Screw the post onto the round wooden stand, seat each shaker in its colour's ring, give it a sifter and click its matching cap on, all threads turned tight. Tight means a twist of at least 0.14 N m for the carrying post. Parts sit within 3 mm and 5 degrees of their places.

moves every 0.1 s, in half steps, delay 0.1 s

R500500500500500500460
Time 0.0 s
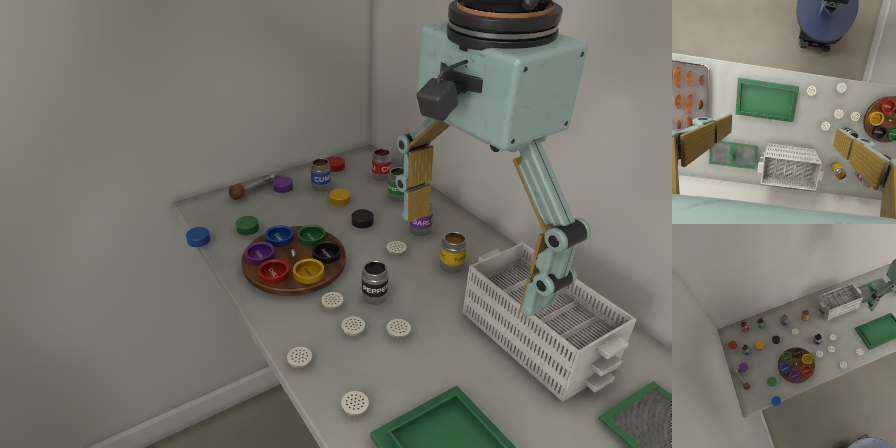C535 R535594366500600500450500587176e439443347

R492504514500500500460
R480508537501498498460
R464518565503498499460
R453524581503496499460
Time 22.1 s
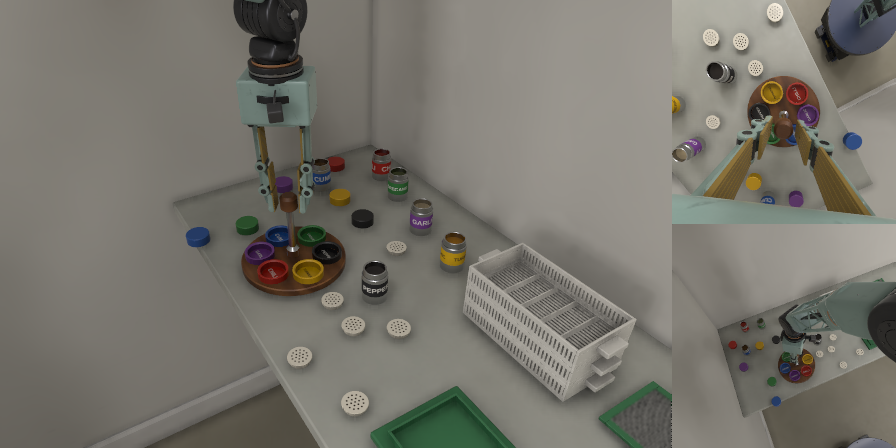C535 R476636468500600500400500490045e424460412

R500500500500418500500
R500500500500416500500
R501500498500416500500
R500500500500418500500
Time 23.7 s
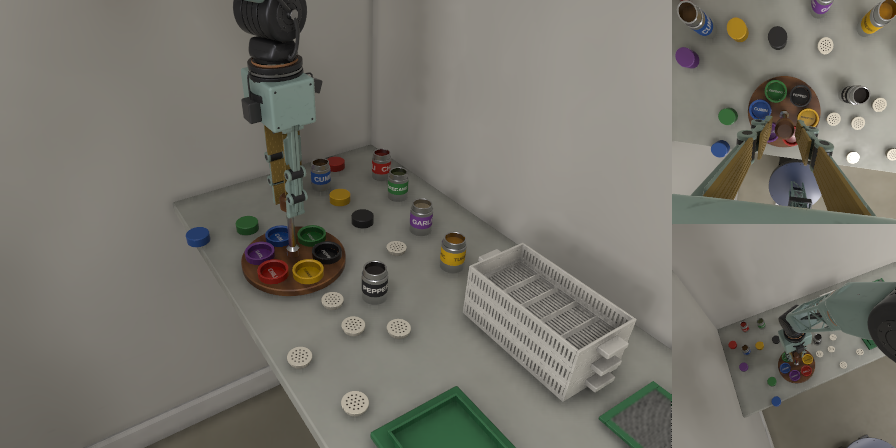C535 R476636468500600500551500414042e424460412

R500500500500500500463
hold
hold
R500500500500510500500
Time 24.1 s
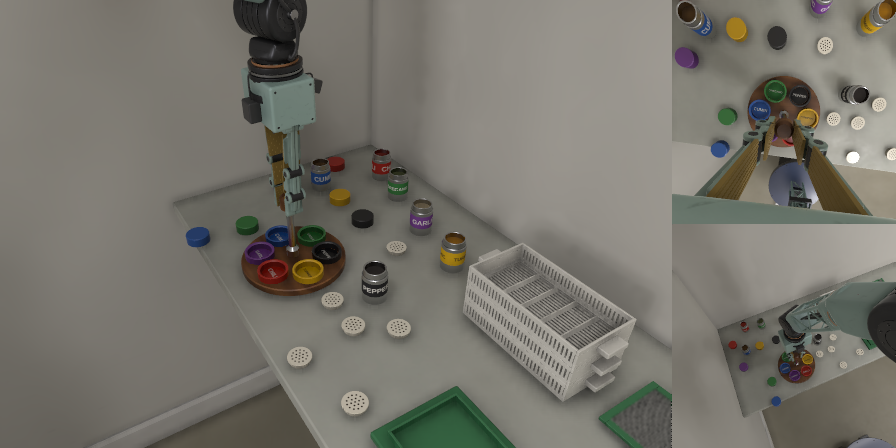C535 R476636468500600500551500414032e424460412

R500500500500540500500
R500500500500570500500
R500500500500582500500
R500500500500584500500
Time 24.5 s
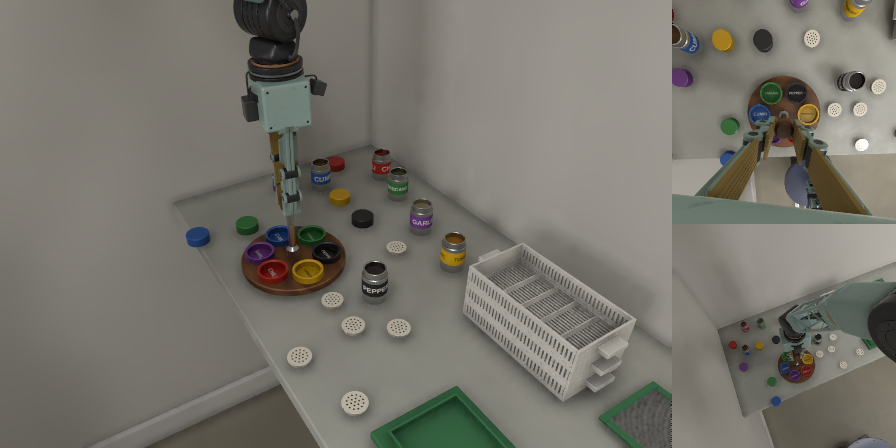C535 R476636468500600500519500402032e424460412

R500500500500584500500
R500500500500584500500
R500500500500582500500
R500500500500582500500
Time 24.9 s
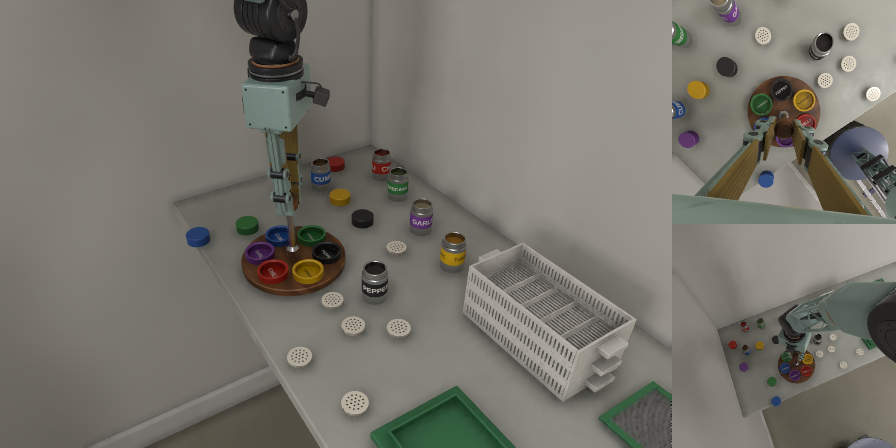C535 R476636468500600500460500408032e425461412

R500500500500582500500
R500500500500584500500
R500500500500584500500
R500500500500584500500
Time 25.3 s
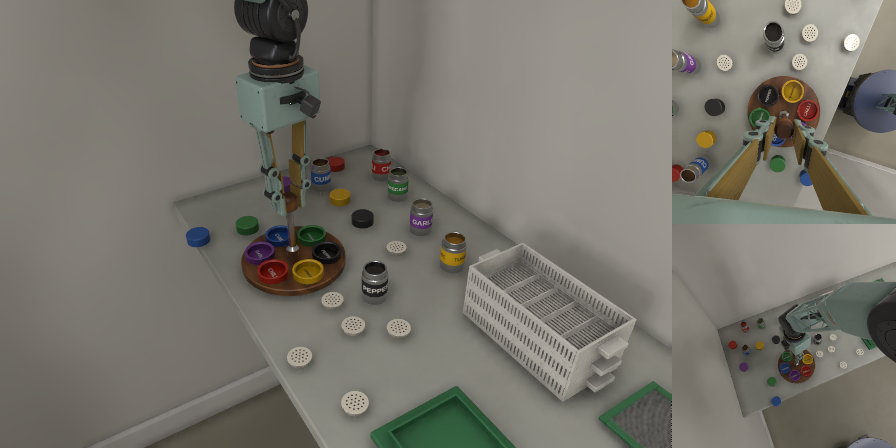C535 R476636468500600500415500447032e425461412

R500500500500584500500
R500500500500586500500
R500500500500586500500
R498500499500584500500
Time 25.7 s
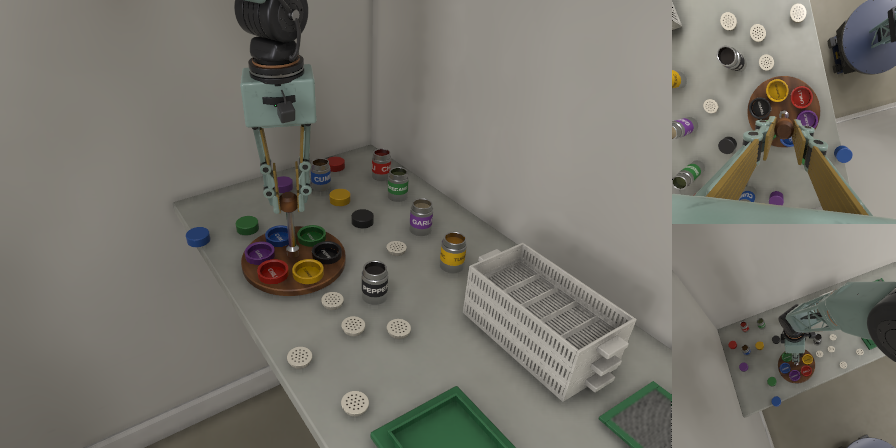C535 R476636468500600500400500506032e425461412

R498500499500582500500
R500500500500584500500
R498500499500584500500
R498500499500586500500
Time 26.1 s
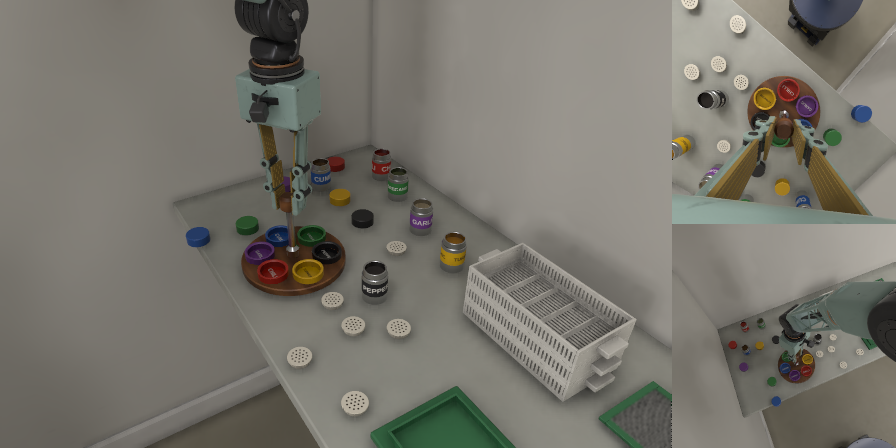C535 R476636468500600500422500562032e425461412

R498500499500586500500
R498500499500586500500
R498500499500586500500
R497500501500586500500
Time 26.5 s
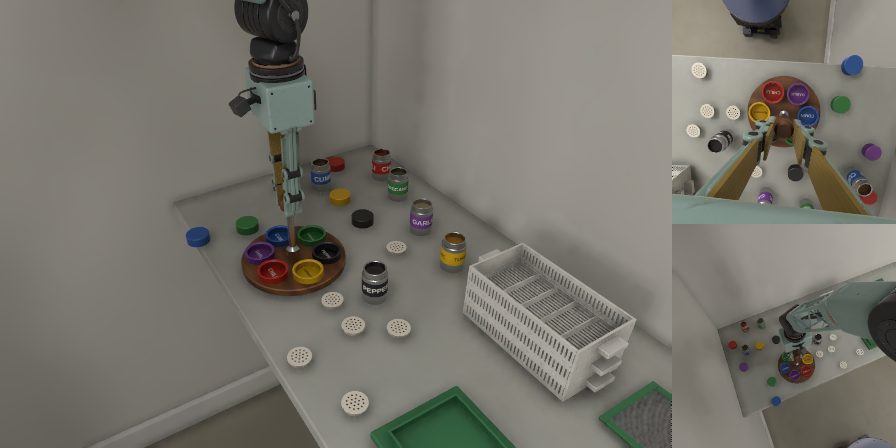C535 R476636468500600500472500596032e425460412

R497500501500586500500
R499500502500586500500
R499500502500586500500
R499500502500586500500
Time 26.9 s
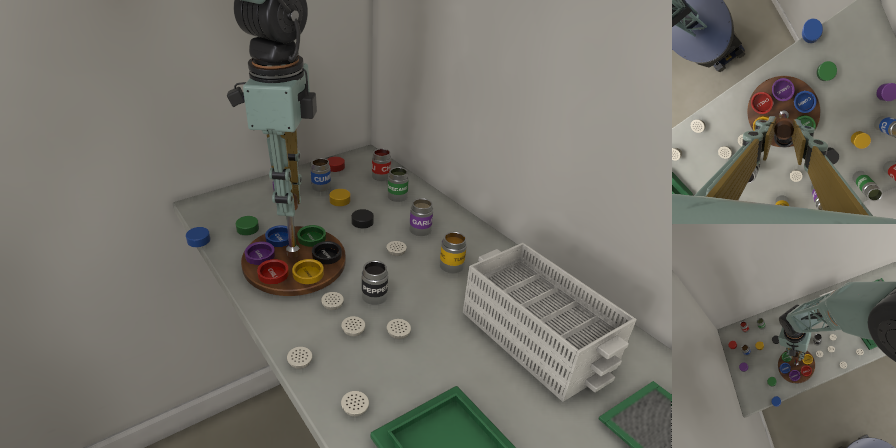C535 R476636468500600500534500594032e425460412

R499500502500586500500
R499500502500586500500
R499500502500586500500
R499500502500586500500
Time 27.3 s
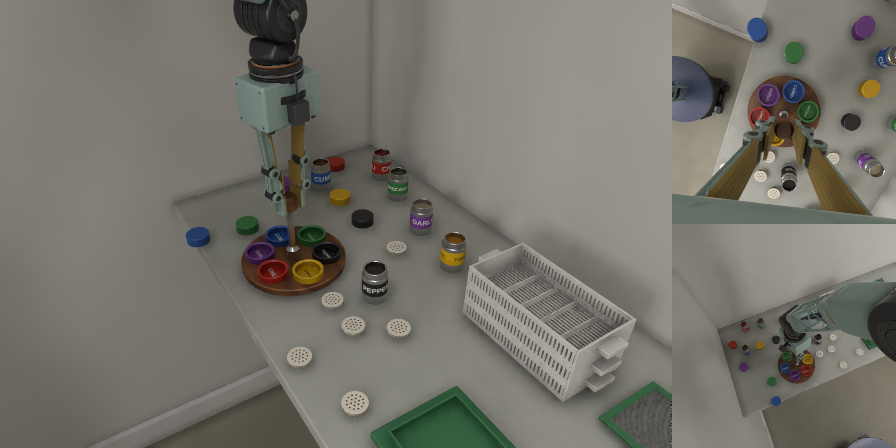C535 R476636468500600500583500556032e425460412

R499500502500586500500
R499500502502586501500
R499500502502586501500
R499500502502586501500
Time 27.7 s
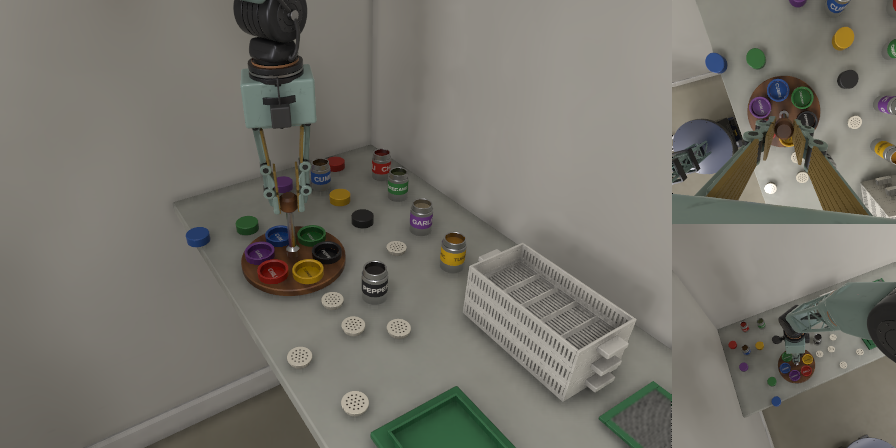C535 R476636468500600500600500497032e425461413

R499500502500574500500
R499500502500542500500
hold
hold
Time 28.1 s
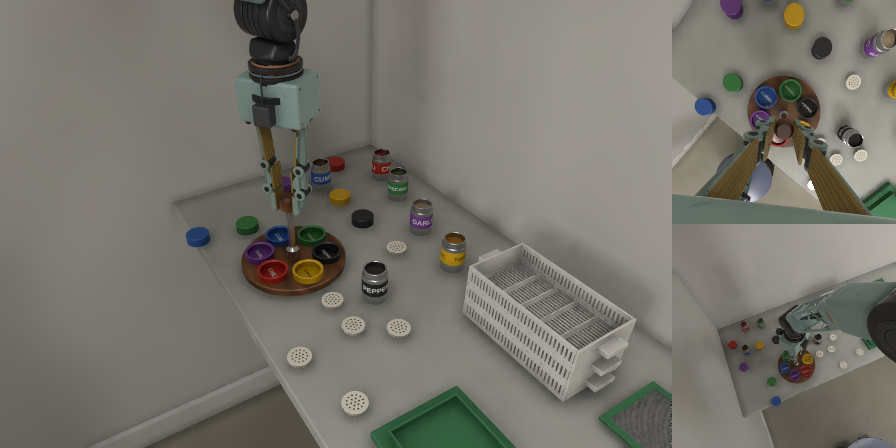C535 R476636468500600500590500456032e425461413

R500500500502498501513
hold
R499500502500500500500
hold
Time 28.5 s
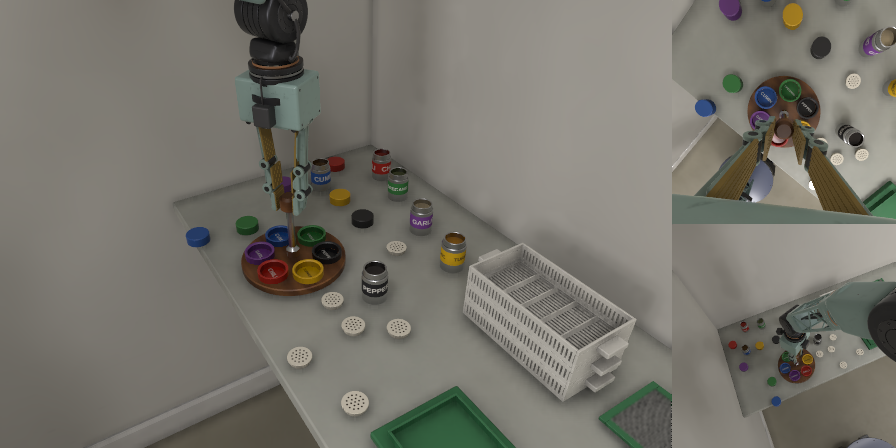C535 R476636468500600500590500457044e425461412

R500500500500498500500
R501500498500472500500
R500500500500440500500
R500500500500420500500
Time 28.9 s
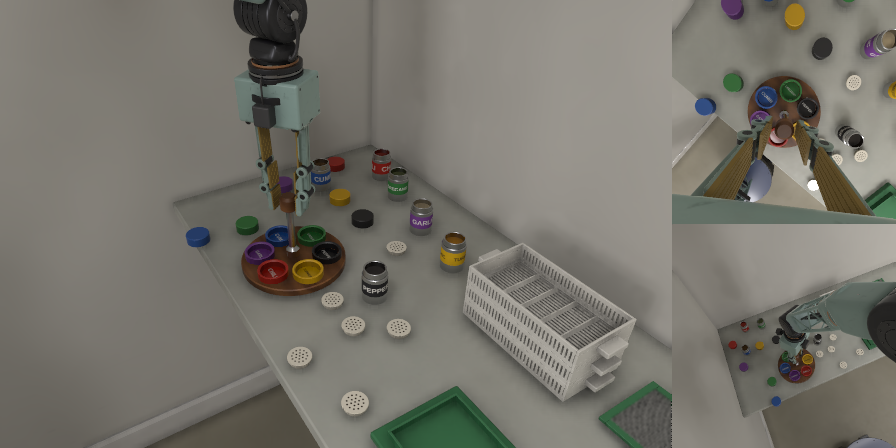C535 R476636468500600500595500469045e425461413

R500500500500416500500
R500500500500416500500
R500500500500416500500
R500500500500418500500
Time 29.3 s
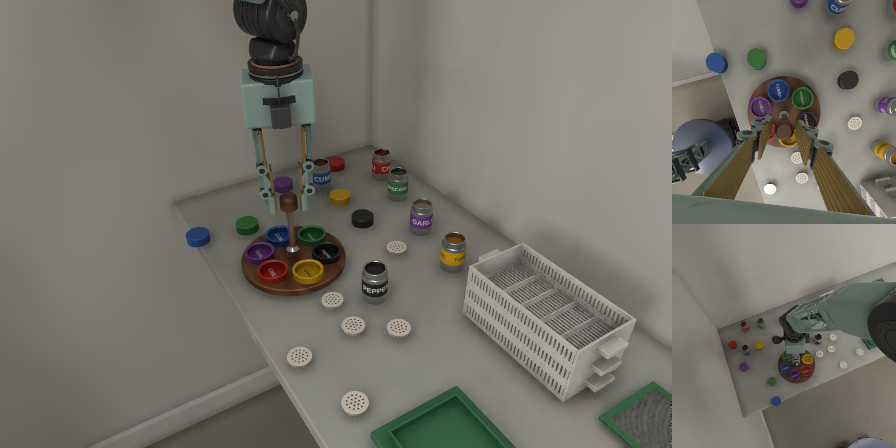C535 R476636468500600500596500528045e425460412

R500500500500418500500
R500500500500418500500
R500500500500416500500
R500500500500416500500
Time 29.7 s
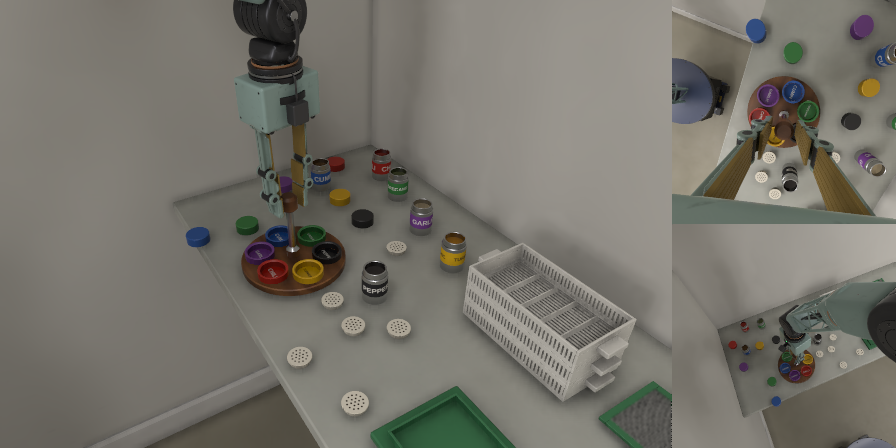C535 R476636468500600500563500578045e425460412

R500500500500416500500
R500500500500418500500
R500500500500418500500
R500500500500418500500
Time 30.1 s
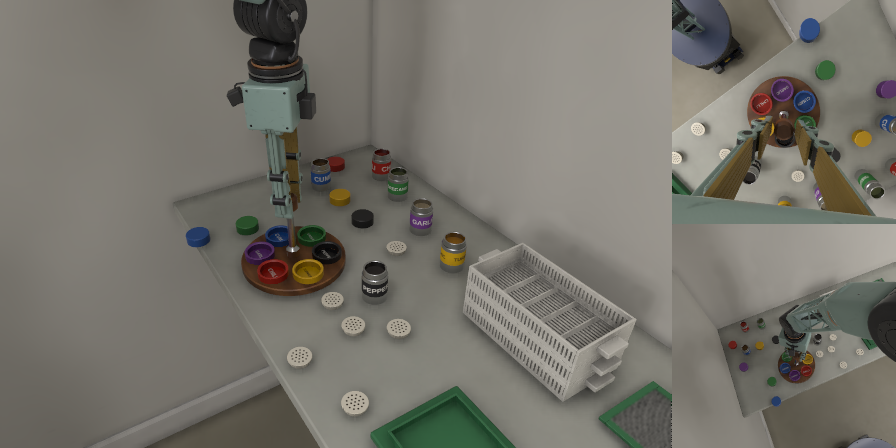C535 R476636468500600500508500600045e425460412

R500500500500416500500
R500500500498416499500
R500500500498418499500
R500500500500418500500
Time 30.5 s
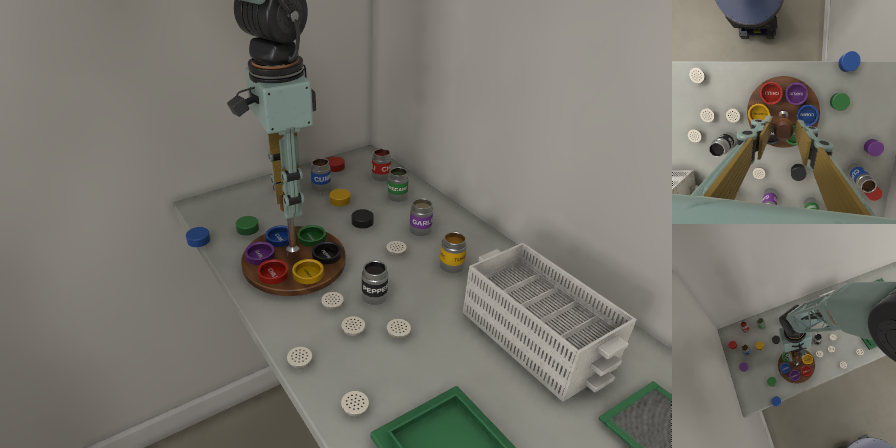C535 R476636468500600500449500586045e425460413

R500500500500416500500
R500500500500416500500
R500500500500418500500
R501500498500418500500
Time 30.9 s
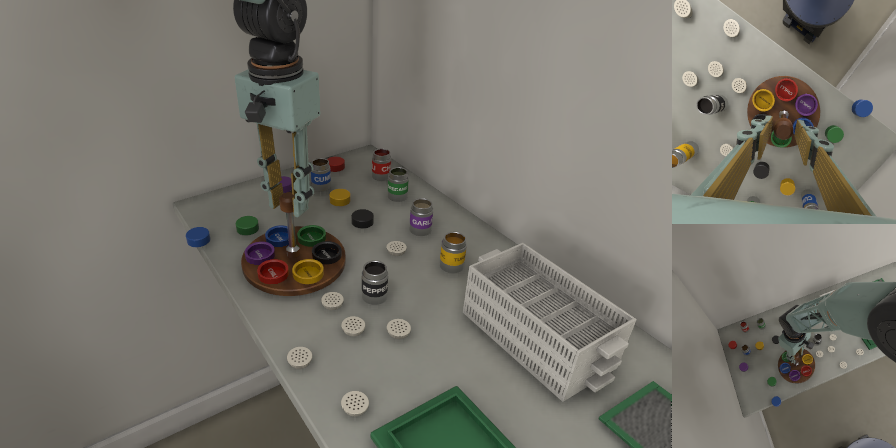C535 R476636468500600500409500542045e425460412

R500500500500416500500
R499500502500416500500
R500500500500418500500
R500500500500418500500
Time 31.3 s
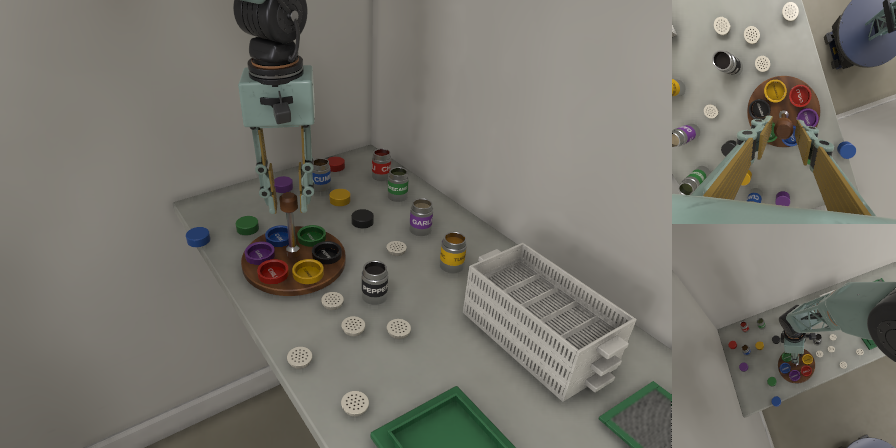C535 R476636468500600500401500483045e425461412

R500500500500416500500
R500500500500416500500
R500500500500418500500
R500500500500418500500
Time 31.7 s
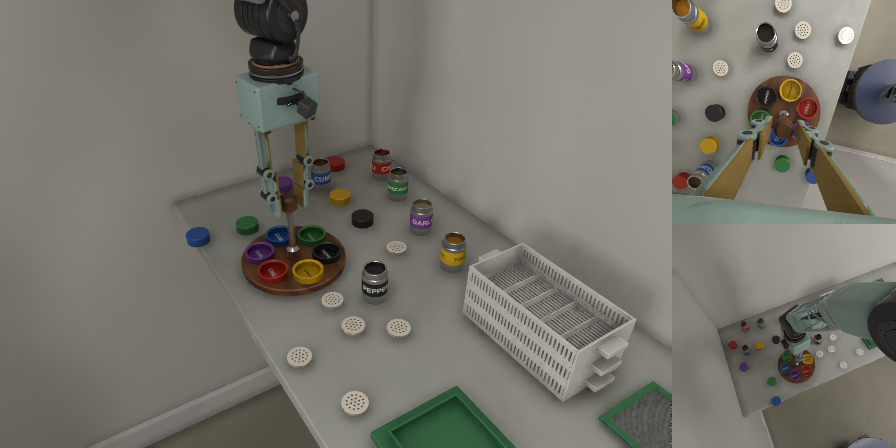C535 R476636468500600500429500430045e425461412

R500500500500418500500
R500500500500416500500
R500500500500416500500
R500500500500416500500
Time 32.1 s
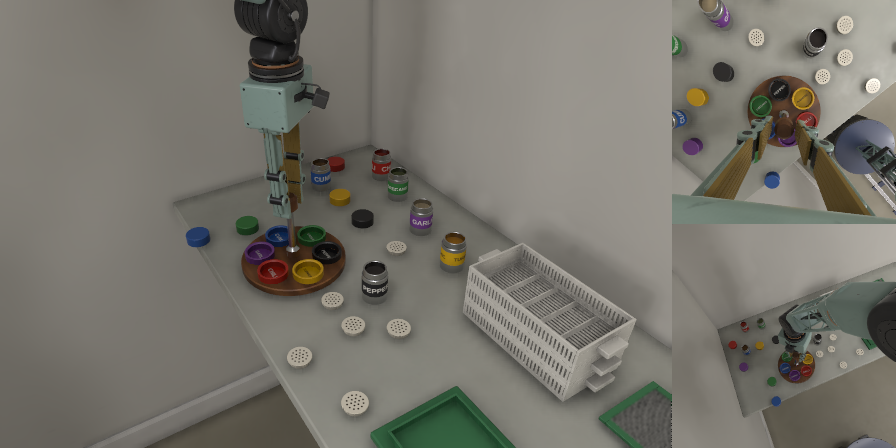C535 R476636468500600500481500402045e425461412

R500500500500418500500
R500500500500418500500
R500500500500424500500
R500500500500454500500
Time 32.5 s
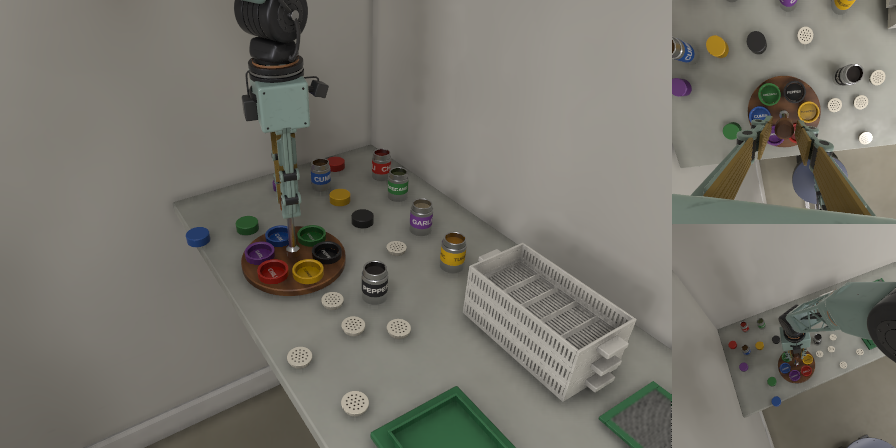C535 R476636468500600500540500408045e425461413

R500500500500484500460
R500500500500498500460
R500500500500500500460
hold
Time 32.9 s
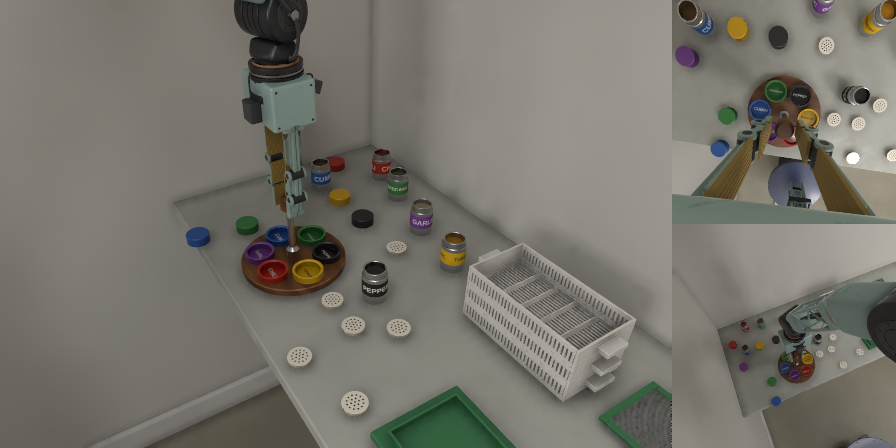C535 R476636468500600500552500415041e425461413

R500500500500500500465
hold
R500500500500508500500
R500500500500538500500
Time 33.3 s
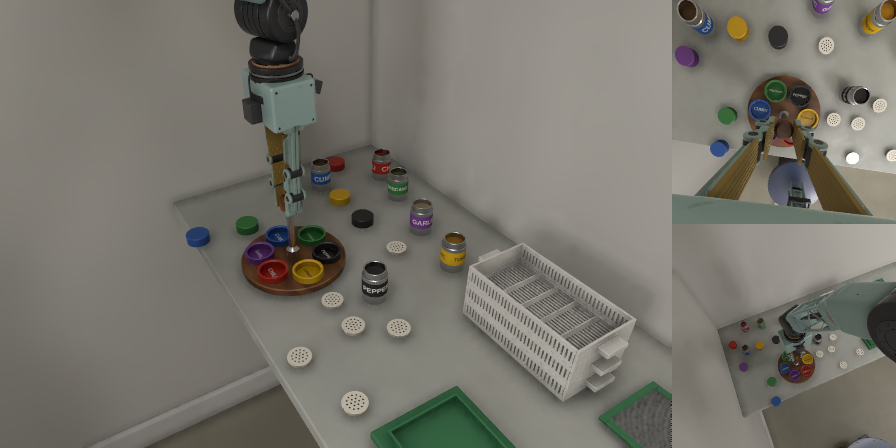C535 R476636468500600500552500414032e425461413

R500500500500568500500
R500500500500582500500
R500500500500582500500
R500500500500582500500
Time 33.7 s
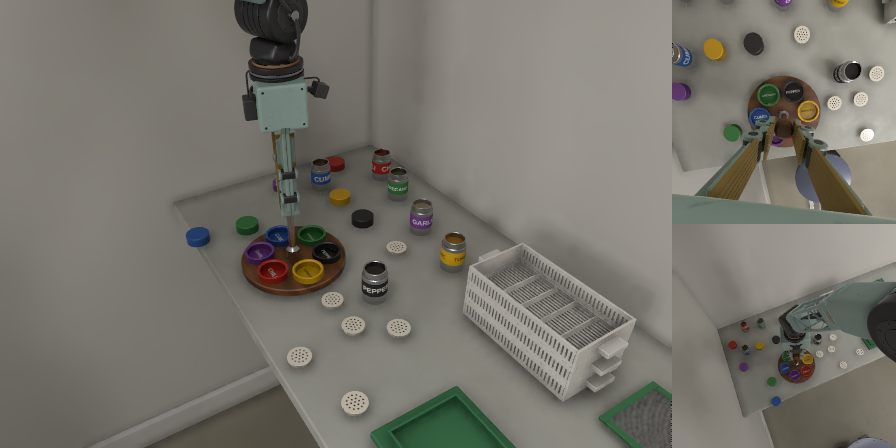C535 R476636468500600500507500400032e425461412

R500500500500584500500
R500500500500584500500
R500500500500582500500
R500500500500582500500
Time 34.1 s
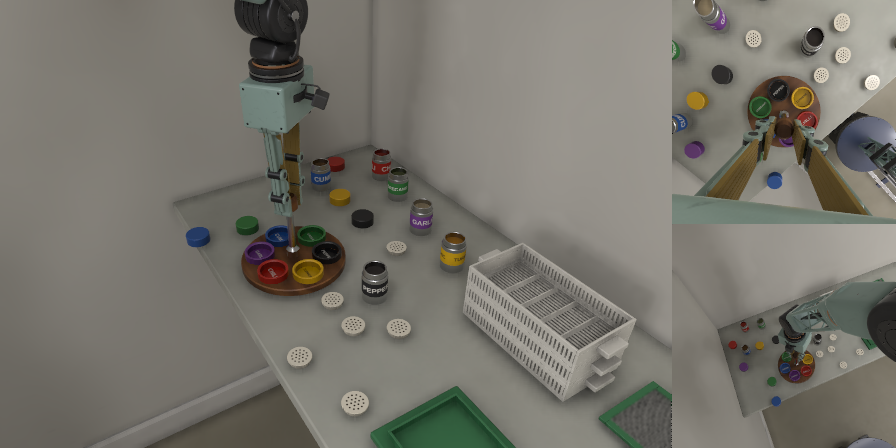C535 R476636468500600500449500414032e425461412

R500500500500584500500
R500500500500584500500
R500500500500584500500
R500500500500584500500
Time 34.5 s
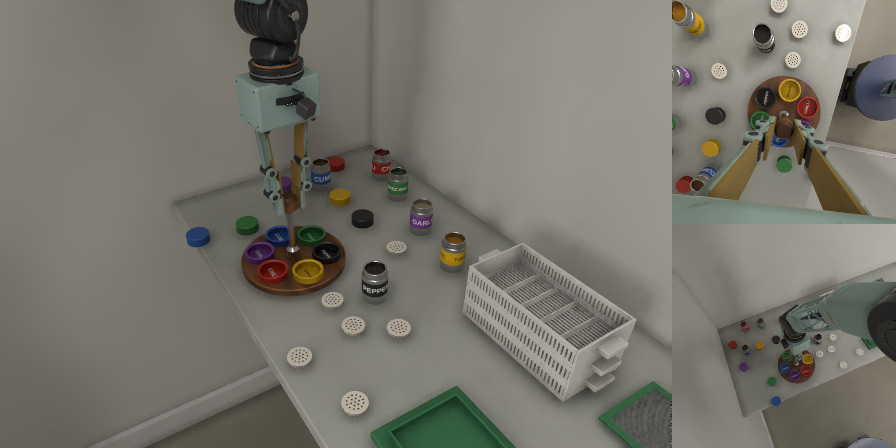C535 R476636468500600500409500458032e425461412

R500500500500586500500
R500500500500586500500
R500500500500584500500
R500500500500584500500
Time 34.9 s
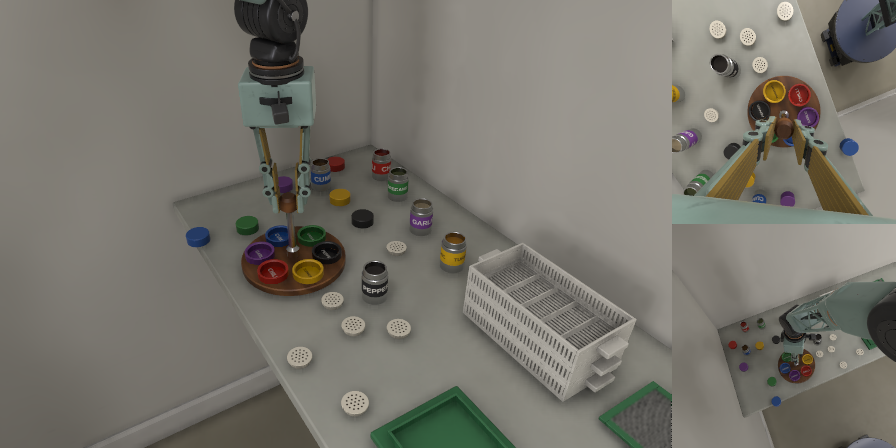C535 R476636468500600500402500519032e425461412

R498500499500584500500
R498500499500586500500
R500500500500586500500
R500500500500586500500
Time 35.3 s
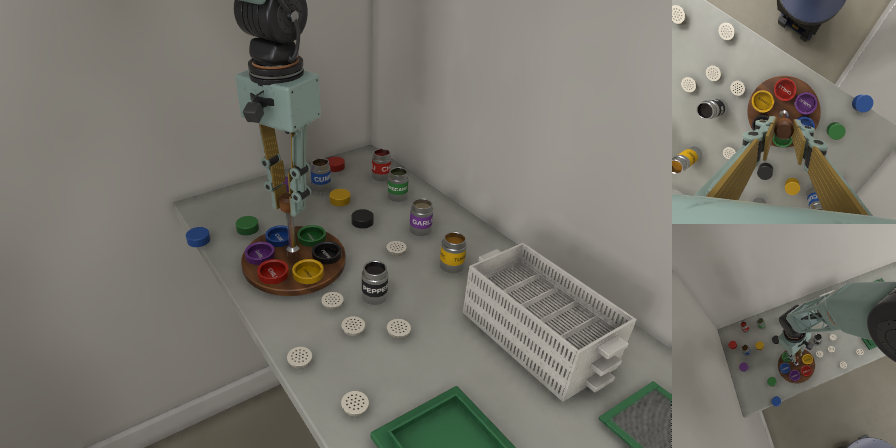C535 R476636468500600500430500572032e425461412

R498500499500586500500
R498500499500586500500
R498500499500586500500
R500500500500586500500
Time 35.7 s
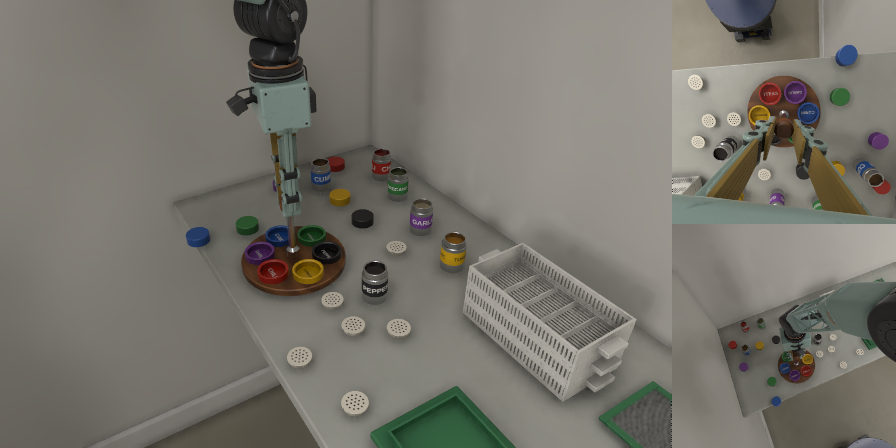C535 R476636468500600500486500599032e425461412

R499500502500586500500
R499500502500586500500
R498500499502586501500
R500500500502584501500
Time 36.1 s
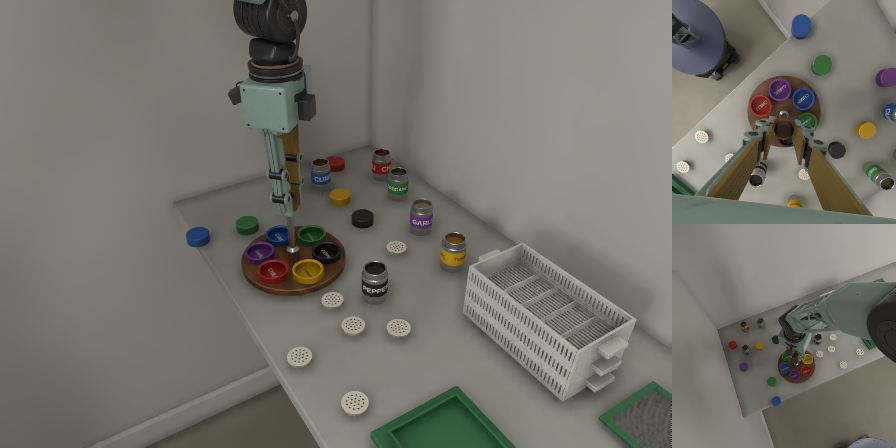C535 R476636468500600500547500589032e425461413

R499500502502586501500
R499500502500586500500
R499500502500586500500
R500500500502586501500
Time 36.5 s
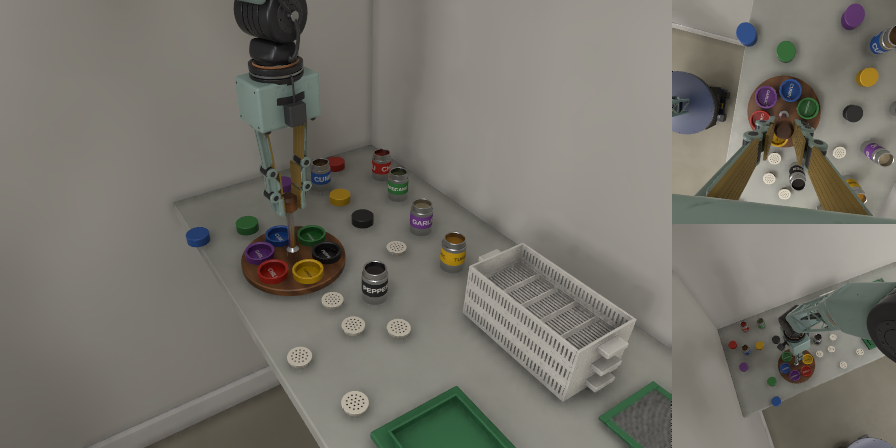C535 R476636468500600500589500545032e425461413

R500500500502586501500
R499500502500586500500
R499500502500586500500
R499500502500576500500
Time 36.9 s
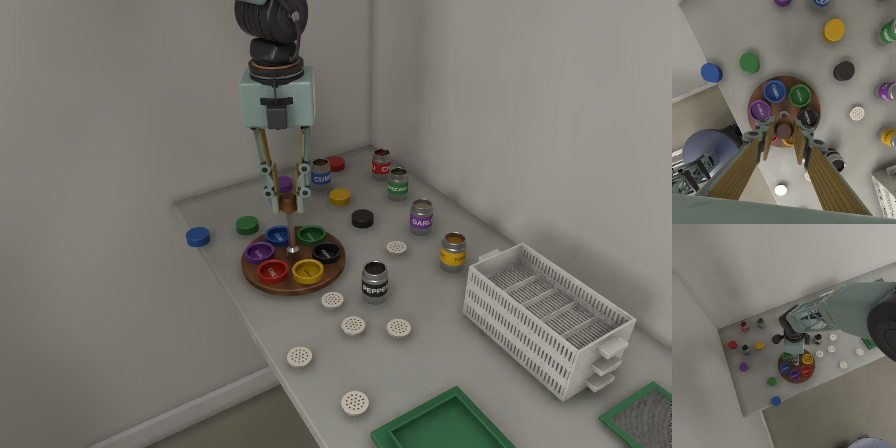C535 R476636468500600500599500484032e425461413

R500500500500546500500
hold
hold
R499500502500498500513
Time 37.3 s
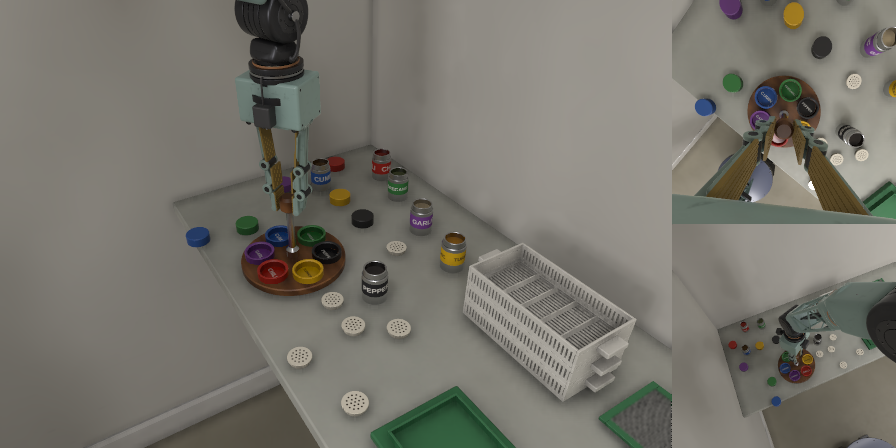C535 R476636468500600500590500457032e425461413

hold
hold
hold
hold
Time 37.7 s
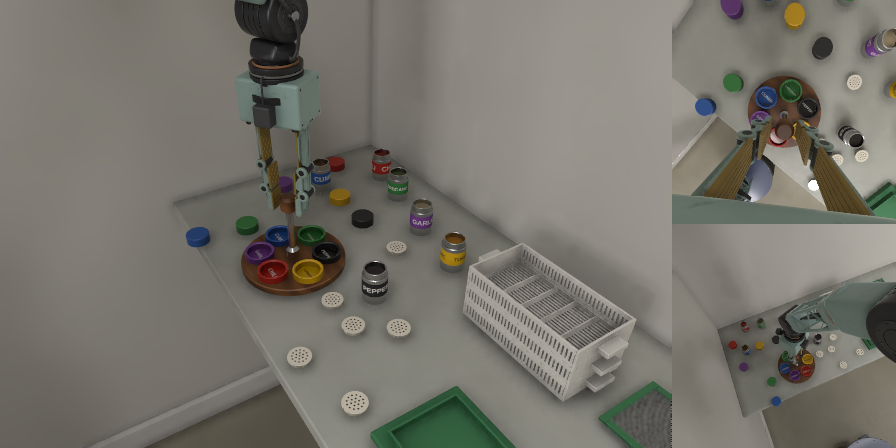C535 R476636468500600500591500458045e425461413

R500500500500476500500
R501500498500442500500
R500500500500420500500
R500500500500414500500
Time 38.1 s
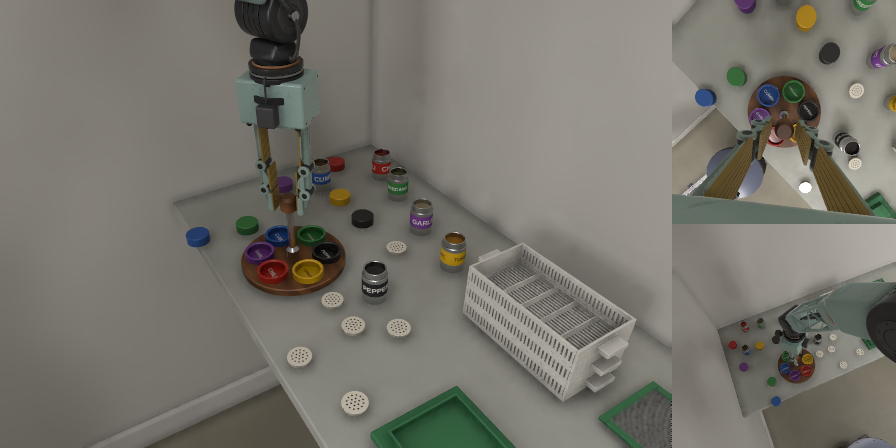C535 R476636468500600500600500491045e425461413

R500500500500414500500
R500500500500414500500
R500500500500414500500
R500500500500414500500
